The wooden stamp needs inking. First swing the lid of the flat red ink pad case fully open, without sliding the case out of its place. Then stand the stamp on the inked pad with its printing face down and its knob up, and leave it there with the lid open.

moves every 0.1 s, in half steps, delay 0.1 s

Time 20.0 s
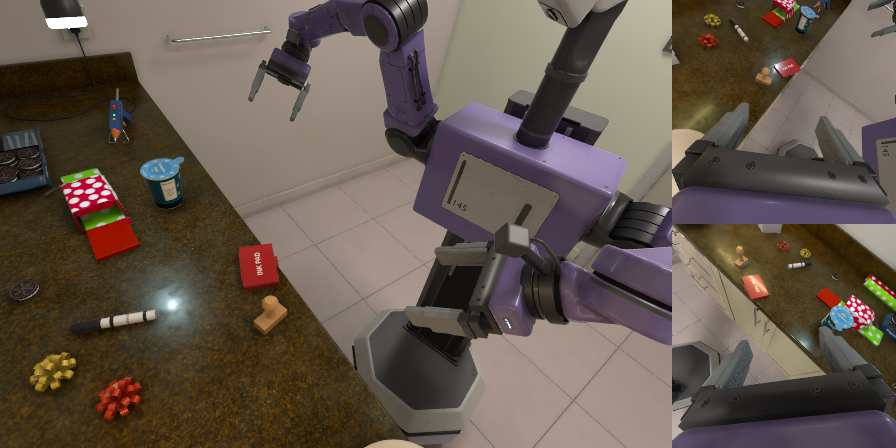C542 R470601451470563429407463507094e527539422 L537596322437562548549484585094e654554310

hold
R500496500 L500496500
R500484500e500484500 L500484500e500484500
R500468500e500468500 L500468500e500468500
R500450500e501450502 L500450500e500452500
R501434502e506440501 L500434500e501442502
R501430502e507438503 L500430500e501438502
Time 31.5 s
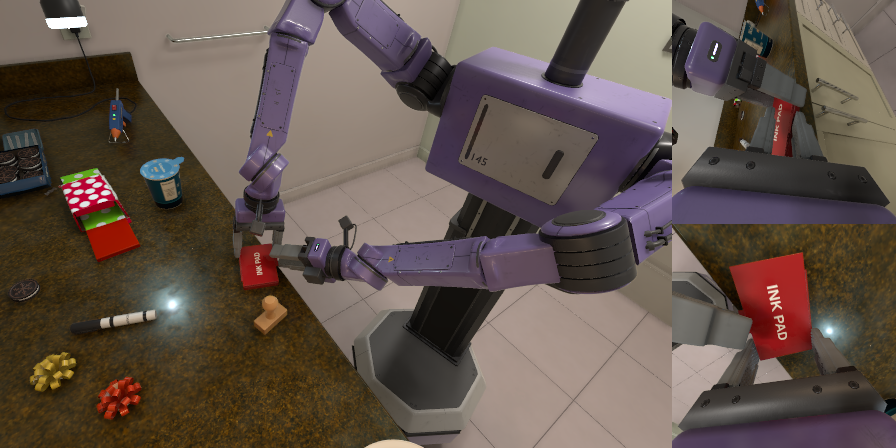C542 R468654385489599491404487475072e494532435 L480648379413534536540591511027e585578326

L496474498
L493478497
L492482496
hold
hold
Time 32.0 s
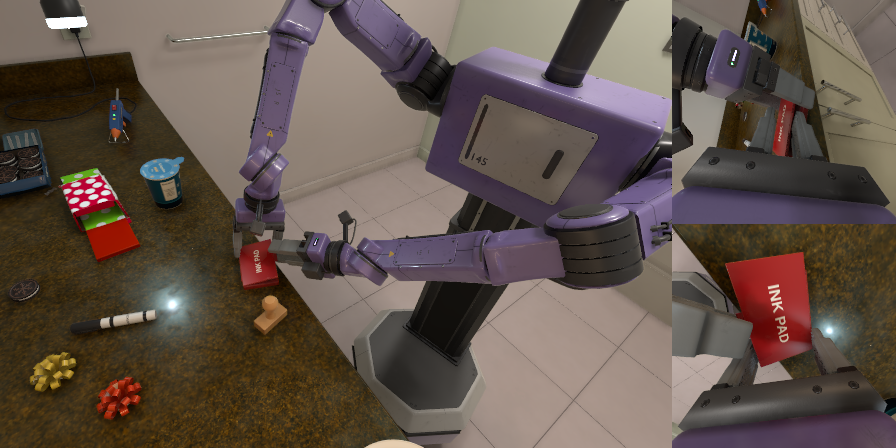C542 R468654385489599492404487475072e495532435 L479645379413534536540591511026e585576325

hold
hold
R503500501500500500515
hold
hold
hold
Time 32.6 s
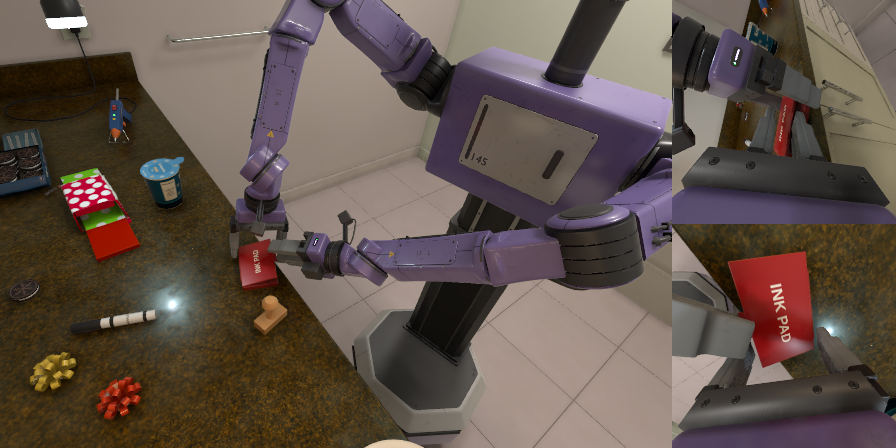C542 R468654385489599492404487475087e495532434 L479645378413533536539591511026e585576325

R500494500 L500496500501500494500
R501482502 L497486499502500489500
R503462505497498502500 L492476498506500479500
R506438513492496506500 L486468497509500470500
R506428523483492511500 L483466497508500466500
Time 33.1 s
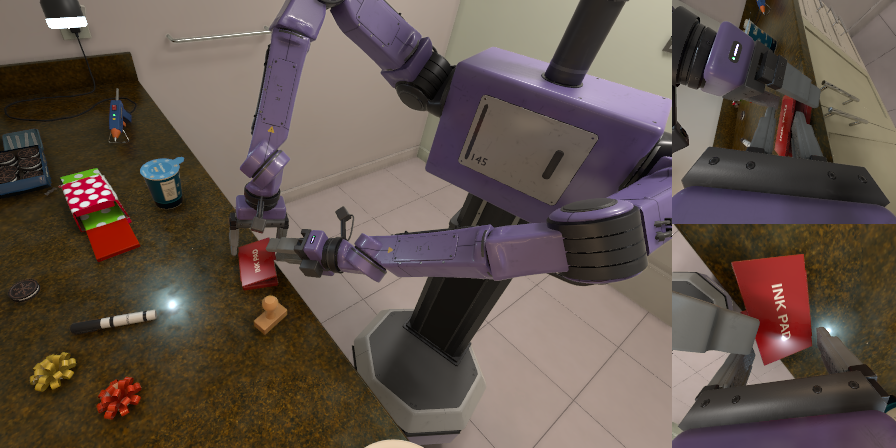C542 R468651385488599491404486475087e495531436 L478643378415538537545589512026e585573326

R503428529475488517500e547444574 L483466497508500466500
R504440531467484522500e555444564 L493472500507502474500
R506452530462482523500e567438525 L506476501505500482500
R511464524462482523460e584428446 L527478497
R516470516463482520460e591434384 L550476485
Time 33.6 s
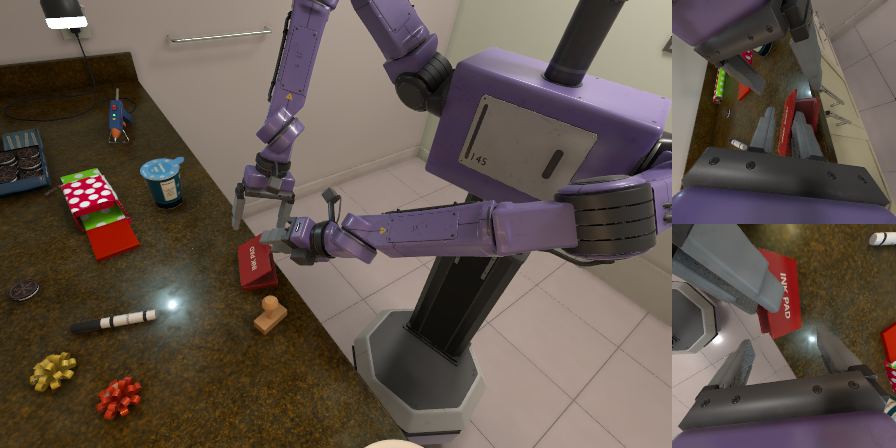C542 R469639391478593472409470470087e504520448 L477637378423551539560578516026e584566327

R519476507462482523460e575456375 L571470467
R521480498461480524478e543484406 L587466447
R522486493460480527500 L596462428
R522494490460480527500 L599462422
R526500485460480527500 L601460418
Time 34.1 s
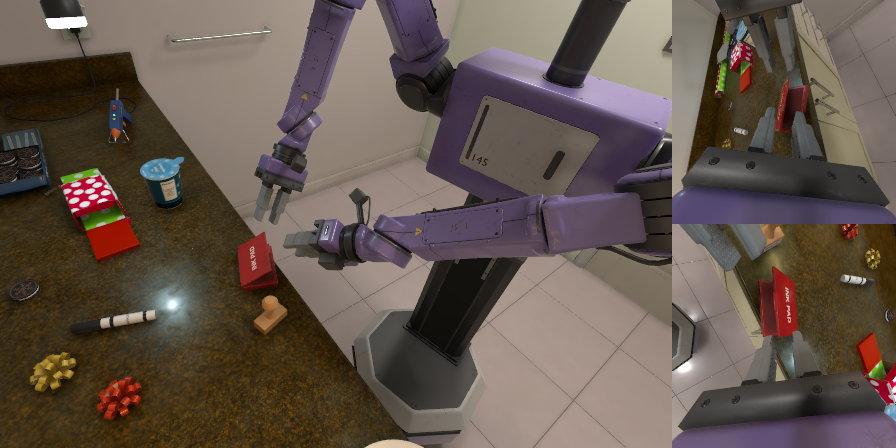C542 R473635391470577444420447470026e515513430 L493631368424552539561577517026e595553316

R531506482460482527500 L603460417
R532506476460482527500 L605460413
R533506471460482527500e415566557 L605460413
R530506463462482526500 L605460413
R524506453462482523500 L605460415
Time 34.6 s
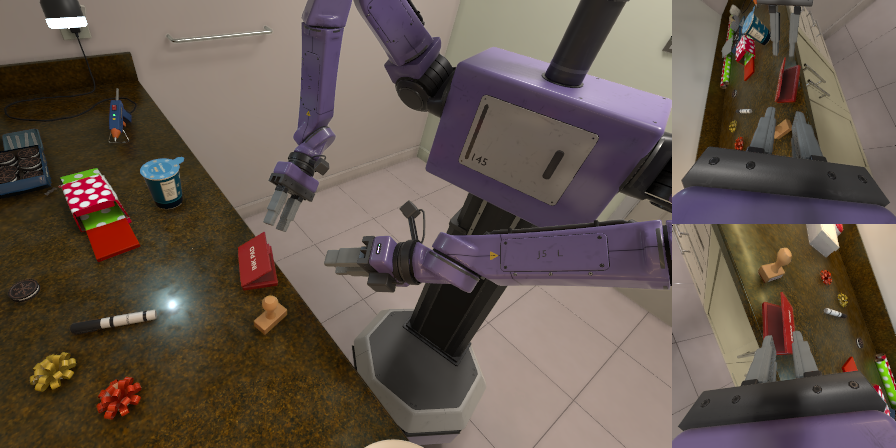C542 R479637386467555423435428477026e501523436 L512623351424552539561577517026e618548302

R518504447466484521500 L601460418
R511502452474488515500 L596464421
R508500461482492512500 L583468430500502500500
R503498476 L565476447e603532482
L543484464e572528488
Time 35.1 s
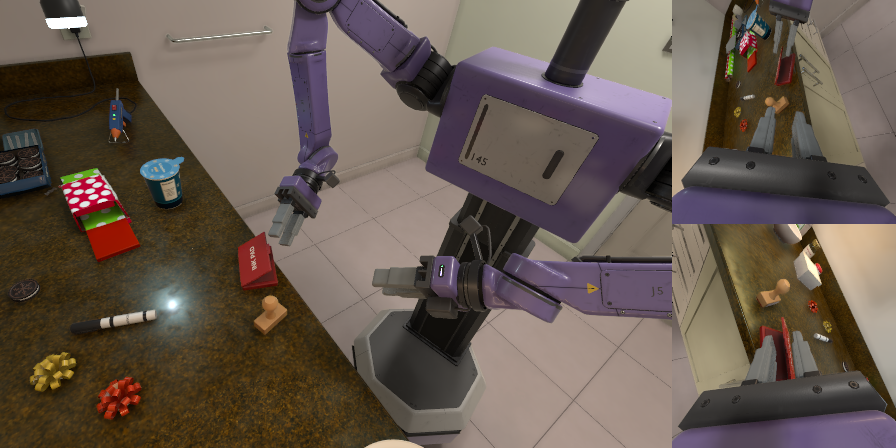C542 R482637378468537413445418485026e492535441 L530616337424552539561578517026e644551294

L524492479e542520494
Le519510497
hold
hold
hold
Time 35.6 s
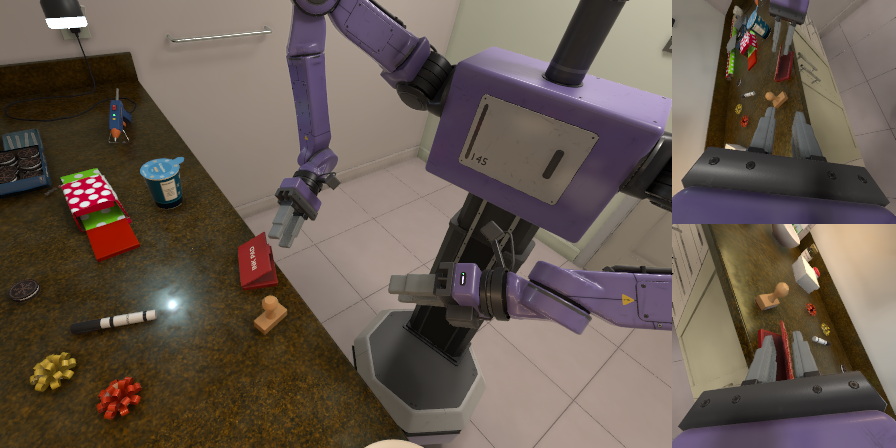C542 R482637378468537412445418486026e492535441 L533615335424552539561577516026e649553293

R493506497
R487512494
R477518491
R473522492500502500500
R471520493
R475518495
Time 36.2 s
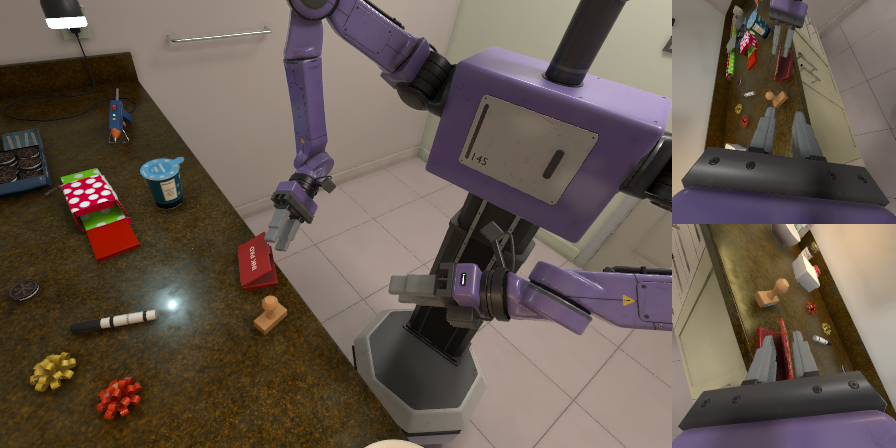C542 R479639376468536412445418486026e491537441 L533615335424552539561577516026e649553293

R483512497
R492506498
hold
R499500498500500500480
R500500500
